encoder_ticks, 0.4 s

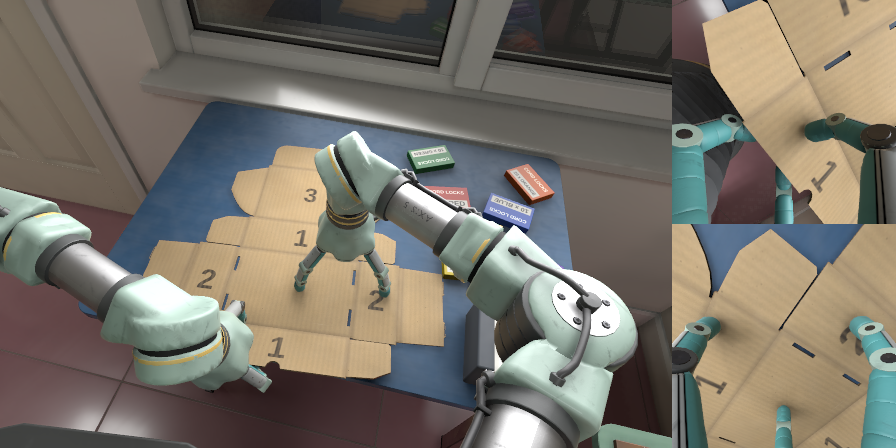R joints 82 37 -88 90 -130 106 17, 542 -206 15, 1 0 -100, -100 -5 -1, 142, tips 0 -78 147, 69 40 146, -70 40 146. L joints 85 3 -100 116 -146 107 80, 378 -58 4, 24 0 -97, 97 -2 24, 46, tips 0 31 133, 27 -16 133, -27 -16 133. Torso joints 204. Base. Camera 194 -214 620, 58 4 -81, 10 -99 2
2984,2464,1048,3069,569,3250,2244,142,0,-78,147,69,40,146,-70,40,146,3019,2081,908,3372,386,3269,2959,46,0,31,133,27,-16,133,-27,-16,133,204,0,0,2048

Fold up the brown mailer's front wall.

2970,2465,1044,3074,559,3237,2254,139,0,-77,147,66,38,148,-67,39,148,3062,2108,963,3290,491,3255,2841,46,0,31,133,27,-16,133,-27,-16,133,203,0,0,2048
